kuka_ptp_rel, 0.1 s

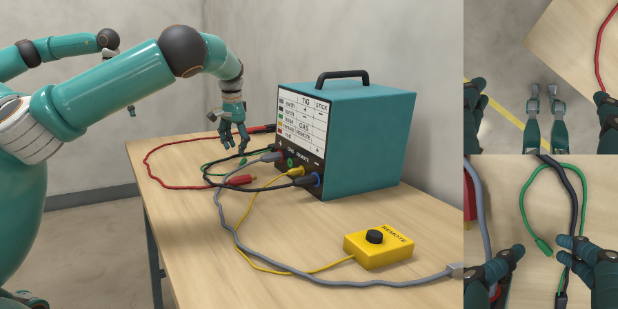R joints -31 134 48 85 -62 67 131, 550 -397 74, 15 1 -99, 36 93 7, 37, tips 0 -28 146, 12 26 146, -12 27 146. L joints 125 51 -73 92 -75 98 -19, 508 62 140, 0 0 -100, 0 -100 0, 126, tips 0 75 145, 12 -74 147, -12 -74 147. Torso joints 386. Base. Camera -274 -884 410, 80 49 -35, 52 -86 0

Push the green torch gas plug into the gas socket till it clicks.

R: PTP_REL {A1 -0.65, A2 0.01, A3 0.29, A4 -0.70, A5 0.53, A6 -0.10, A7 -4.12}
R: GRIP(37.7)
